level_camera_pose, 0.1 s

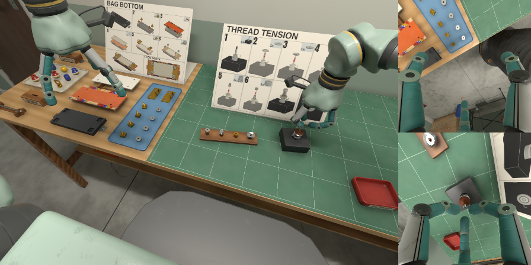R 322 429 390, 0 100 0, 92 0 40, 18, tips 0 -17 133, 15 8 133, -15 9 133. L -250 262 361, 0 100 0, 95 0 -32, 142, tips 0 82 147, 71 -41 147, -71 -41 147. Base. Camera 1332, 0 77 64, 100 0 0
R581607347500600500592500540018t500500500i500500500m500500500 L438565340500600500595500468142t500500500i500500500m500500500 B500500500

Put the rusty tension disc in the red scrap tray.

R580610348500600500592500540033t500492500i506504500m493504500
